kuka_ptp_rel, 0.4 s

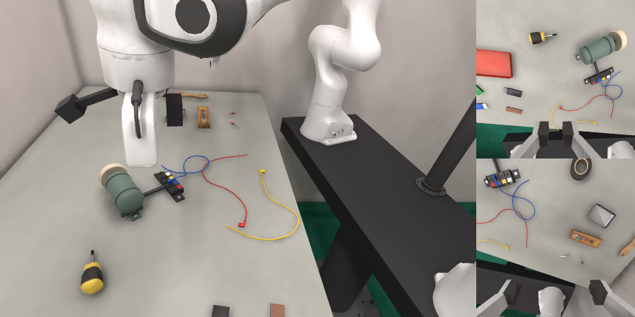R joints 23 -14 -13 136 -2 56 -183, 520 -283 260, 2 3 -100, 24 -97 -3, 80. L joints 1 19 23 98 -7 63 -155, 669 129 258, 3 -3 -100, -1 -100 3, 16. Camera 633 508 514, -22 -77 -60, -97 22 8

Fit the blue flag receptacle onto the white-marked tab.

L: PTP_REL {A1 4.39, A2 0.67, A3 -2.87, A4 2.48, A5 0.55, A6 -5.52, A7 29.83}
